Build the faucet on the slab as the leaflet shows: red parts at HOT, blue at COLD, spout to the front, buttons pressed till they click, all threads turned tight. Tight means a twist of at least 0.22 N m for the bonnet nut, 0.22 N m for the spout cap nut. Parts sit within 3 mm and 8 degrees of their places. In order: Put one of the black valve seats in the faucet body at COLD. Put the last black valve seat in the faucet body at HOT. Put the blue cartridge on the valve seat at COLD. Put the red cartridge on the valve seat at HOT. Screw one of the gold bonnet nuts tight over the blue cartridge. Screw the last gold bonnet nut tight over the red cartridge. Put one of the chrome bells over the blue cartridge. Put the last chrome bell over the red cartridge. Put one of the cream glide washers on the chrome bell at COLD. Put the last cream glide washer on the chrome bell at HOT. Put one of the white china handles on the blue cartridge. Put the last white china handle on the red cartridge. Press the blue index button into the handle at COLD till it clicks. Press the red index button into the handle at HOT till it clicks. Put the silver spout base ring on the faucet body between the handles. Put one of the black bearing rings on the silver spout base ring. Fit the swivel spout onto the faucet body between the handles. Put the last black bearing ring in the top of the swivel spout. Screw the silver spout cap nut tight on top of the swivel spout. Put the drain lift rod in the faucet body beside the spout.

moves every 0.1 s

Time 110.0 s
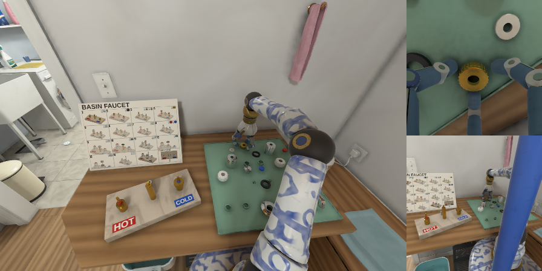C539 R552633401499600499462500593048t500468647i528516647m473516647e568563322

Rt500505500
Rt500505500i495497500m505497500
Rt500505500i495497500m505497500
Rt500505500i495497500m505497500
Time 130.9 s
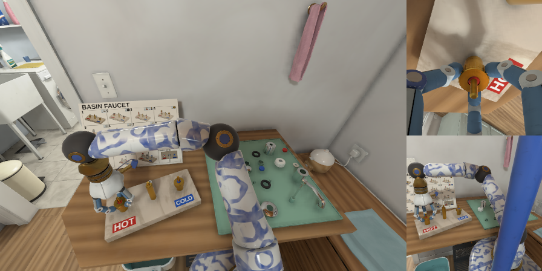C539 R431621315500600498528498404032t500476646i521511646m480512646e512561325

R501500500500554500500t500513495i485492493m515490492e501484485
R501499501500556500500t500514494i484491492m517489491
R501499501500556500500i484492492
R501499500500556500500m517488491e499485483
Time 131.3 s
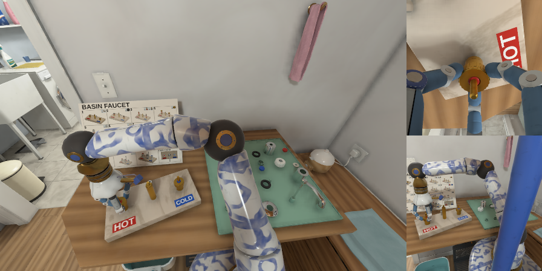C539 R431621315500600499449499414031t500476646i520512646m480512646e513554318

R501499500500556500500
R501499500500556500500
R501499500500556500500
R501499500500556500500e498490484
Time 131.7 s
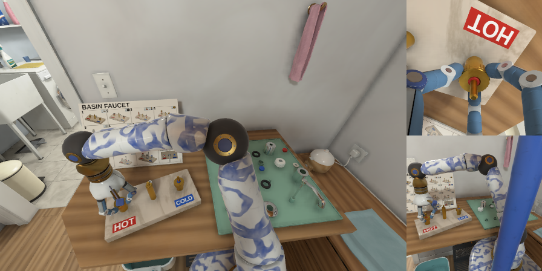C539 R431621315500600499402500480031t500477646i520512646m480512646e512548310

R501498500500556500500
R501499500500556500500
R501499500500556500500
R501498500500555500500
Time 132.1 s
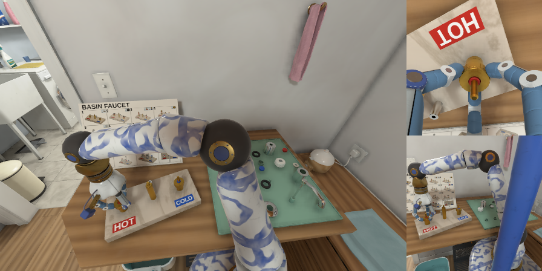C539 R431621315500600499414501551031t500477646i521512646m480512646e510544303

R501498500500555500500
R501498500500555501500e498495489
R501498500500556500500
R501498500500556500500
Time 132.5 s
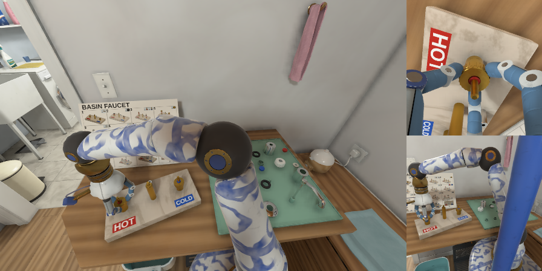C539 R431621315500600498490502600031t500476646i521511646m481512646e509542298

R501498500501556500500
R501498500501555500500i483492492m515487491
R500498500500556500500
R501498500500556501500
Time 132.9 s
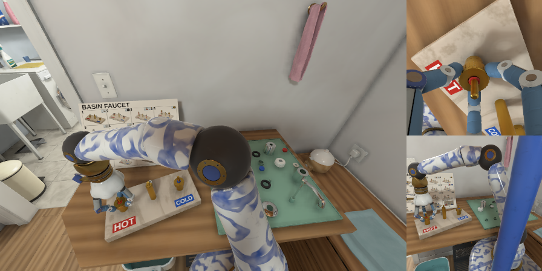C539 R431621315501600499568501573031t500476646i521511646m480511646e507541293

R501498500500549500500
R500498500500538500500
R500498500500524500500
R501498500501511500500
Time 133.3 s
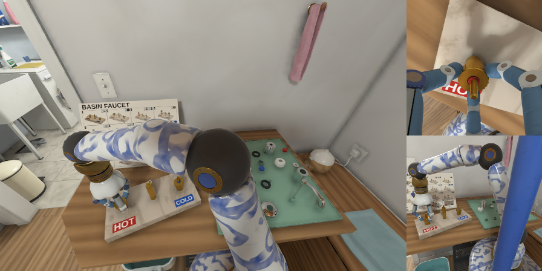C539 R431621315500600498597500524031t500475646i520511646m480511646e506540290

hold
R500498500500500500500
hold
hold
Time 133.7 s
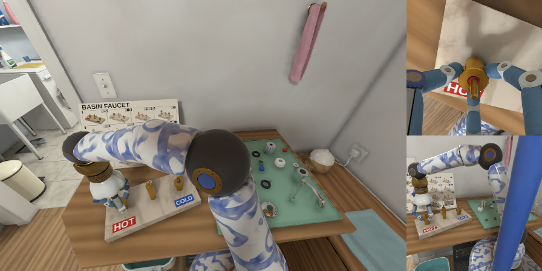C539 R431621315501600499598500522031t500476646i520512646m479511646e506540290

hold
R501497500
R501496500i485491492m517489491
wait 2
Rt500507498i492495497m509494496
Rt500500499i499500500m500499500
Rt500499500i501501500m499500500
Rt500499500i501501500m499501500
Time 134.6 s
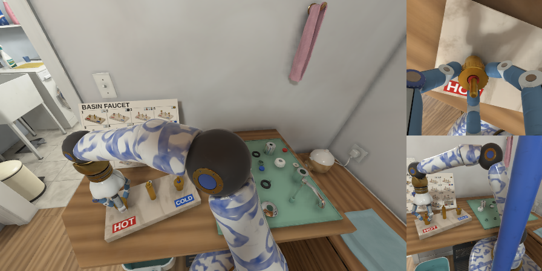C539 R431621315500600499598500522034t500473646i521512646m478511647e507540290

Rt500499500i502501500m499501500
Rt500498500i502501500m498501500
Rt500496499i503502499m497502499
Rt500497500i502502500
Rt500499500i503502500m497502500
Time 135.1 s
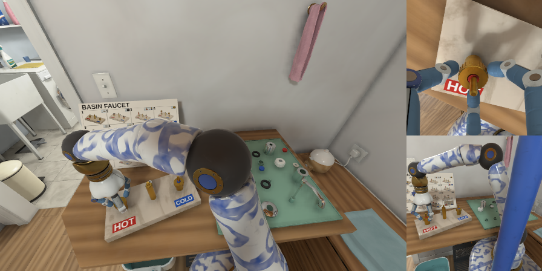C539 R431621315500600499598500522041t500470646i524514646m475513646e507540290

Rm498502500
R500500500500491500500
R500500500500476500500e503501507
R500500500500462500500
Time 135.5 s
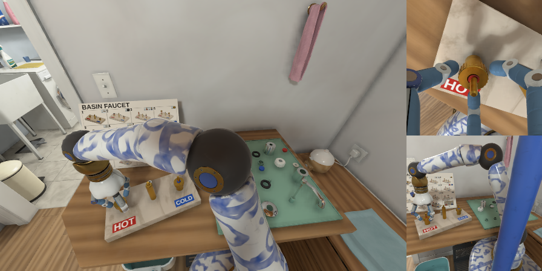C539 R431621315500600499593500538044t500470646i526515646m474515646e507540291

R500499501500452500500
R500499500500447500500
R500500500500446500500
R500500500500445500500
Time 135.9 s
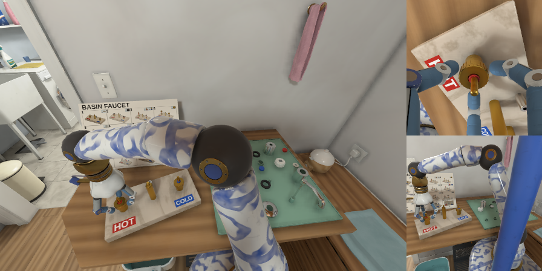C539 R431621315500600499541501591044t500470646i526515646m474515646e508541294

R500500500500445500500e504504512
R500500500500445500500
R500500501500445500500
R500500500500445500500
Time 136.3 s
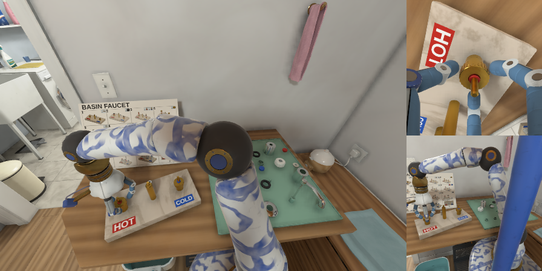C539 R431620315500600499461501592044t500470646i526515646m474515646e510542299

R501500500500445500500e503506515
R500500500500446499500
R500500500500445499500
R500500499500445500500
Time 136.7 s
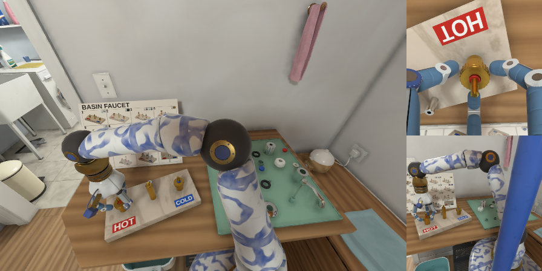C539 R431620315500600499406501533044t500470646i526515646m473515646e511545305

R500501500499446500500e503510518
R500500500500446500500
R500500500500445500500e502513519
R500500499500445499500
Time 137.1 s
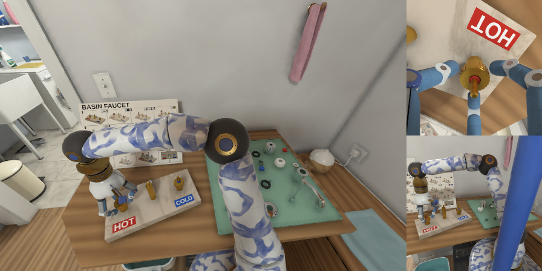C539 R431620315500600498407499463044t500470646i526515646m474515646e512550312

R500501500500446499500
R500500500500446500500e500515518
R500500500500445500500
R500501500500445500500
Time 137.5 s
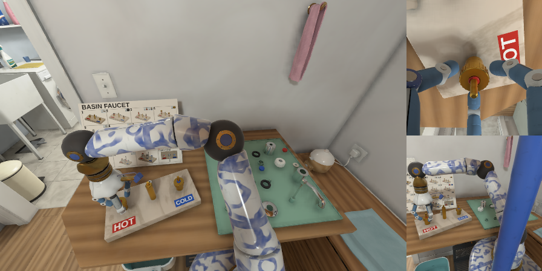C539 R431620315501600498473499404044t500470646i526515646m474515646e512556320

R500500499500445500500e499517517
R500500500500445500500
R500500500500445500500
R500500499500454500500
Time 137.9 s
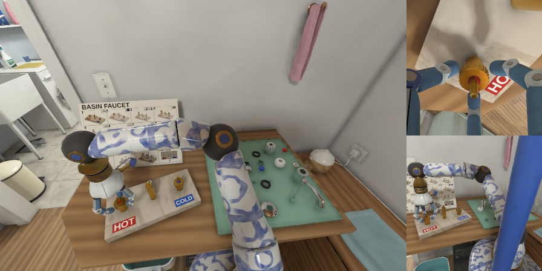C539 R431620315501600499553499415044t500470646i526515646m473515646e511563326

R500500500500468500500e498512509
R500500500500482500500t500505500i497498500m504498500
R500500500500493500500
Rt500505500m504498500
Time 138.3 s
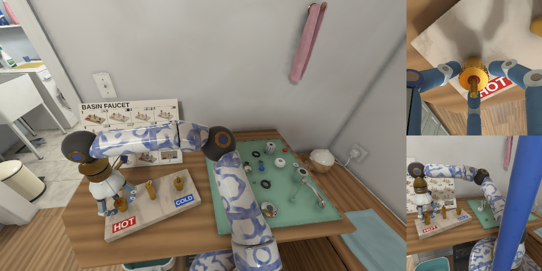C539 R431620315501600499577499436039t500474646i524514646m476514646e511566329

R500500500500500500500t500505500i497498500m504498500
Rt500499500i497498500m504498500
Rt500499500i497498501m504498500
Rt500504499i497498499m503498499
Rt500512496i489494495m512493494
Rt500519492i481489489m520489489
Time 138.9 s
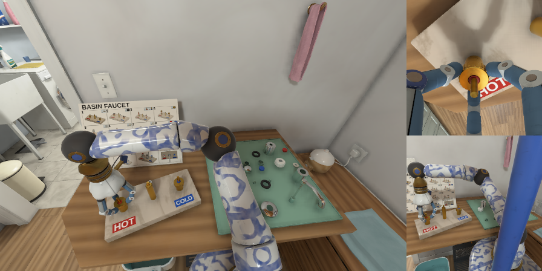C539 R431620315501600499577499436032t500476647i521512646m479511646e511566329

Rt500520491i478488488m523487487
R501500500500509500500
R501500500500524500500t500518492
R501499500500539500500
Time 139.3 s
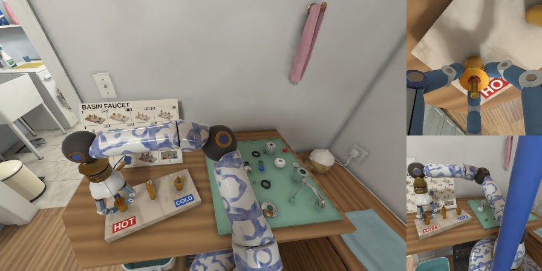C539 R431621315500600499566499425031t500477646i521511646m480511646e511565328

R501499500500550500500e502485488
R501499500500555500500
R501499500500556500500
R501499500500556500500e500484484
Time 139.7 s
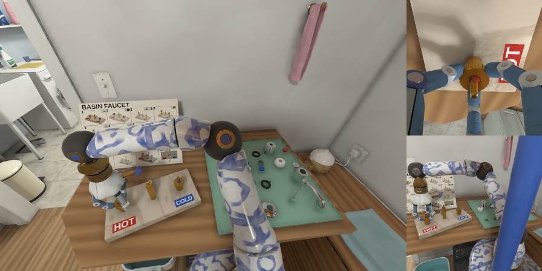C539 R431621315500600499483499401031t500477646i520511646m480511646e512557322

R501499500500556500500
R501499500500556500500i478490489m523488488
R501499500500556500500
R500499500500556500500e498488483
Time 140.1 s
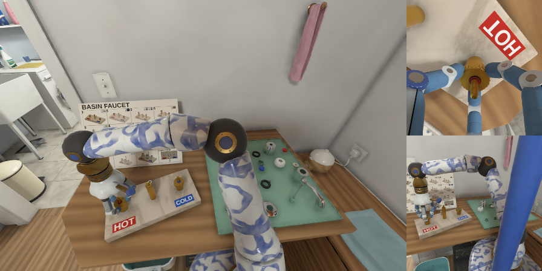C539 R431621315500600499415500447030t500478646i521512646m480512646e512551314

R500499500500556500500
R500499500500556500500
R500499500500555500500
R500499500500556500500
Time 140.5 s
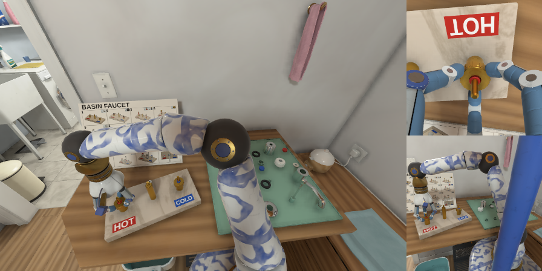C539 R431621315501600498404501528030t500478646i521511646m480512646e511546306

R500499500500556500500i477491488m522487487e498492487
R500499500500556501500
R501499501500556501500
R501499501500557500500
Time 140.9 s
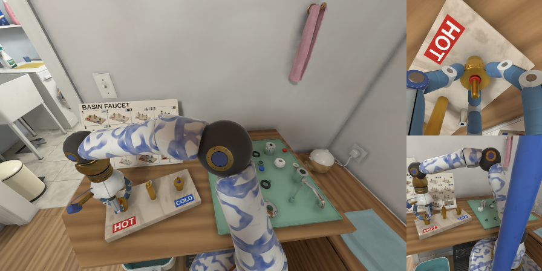C539 R431621315500600498457502590030t500478646i521511646m481512646e510543300

R500499501500556500500
R500499501500556500500
R501499501500556500500
R501499501500550500500e499498493
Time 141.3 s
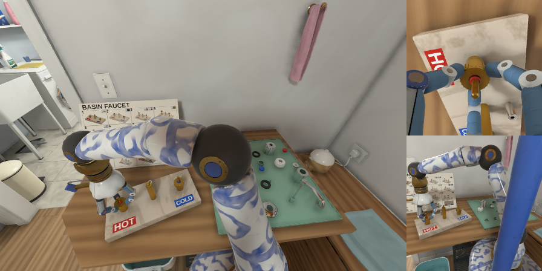C539 R431621315500600498537502593030t500478646i521511646m481511646e508541295

R501499501501542500500i476492488m522489488
R501499501501532500500
R501499501500524500500
R502499501500516500500
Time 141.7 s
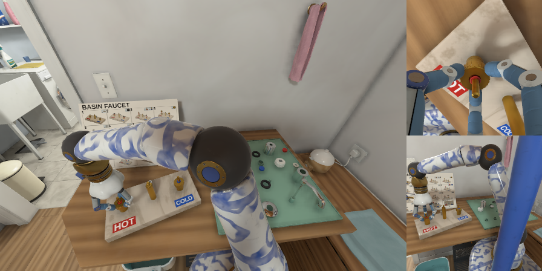C539 R431621314500600498573501568030t500478646i521511646m482513646e507541293

Ri475494488m520487488
hold
hold
R501500501500503500500t500525486i465489478m528480480
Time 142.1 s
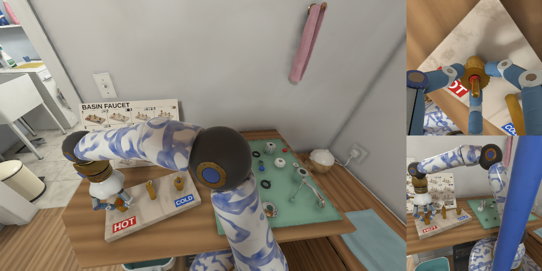C539 R431621315500600498576501565030t500478646i522511646m482513646e508540292

R501500501500506500500t500530482i460486472m533477474
R502499501501507500500i460486471m534477473
R502499501501507500500
R502499501500507499500i460486471
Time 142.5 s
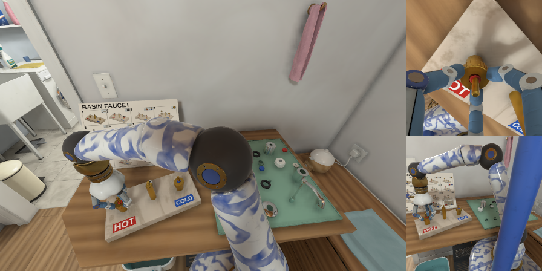C539 R431621315500600499582501557027t500478646i515516644m484513645e507540292

R501500502500507499500i466480474m532477473
R501500501500507500500i469479476m531476473
R501500501500507500500
hold
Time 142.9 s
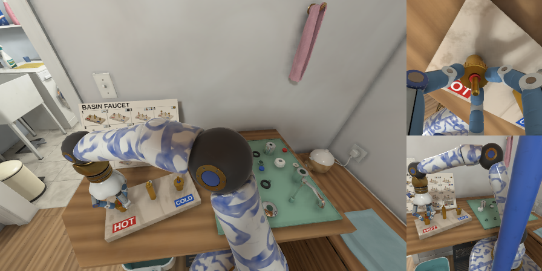C539 R431621315500600500587500549027t500478646i516515644m485514645e507540291

Rt500531481i469479476m529475474
R501501502499501500500
hold
hold
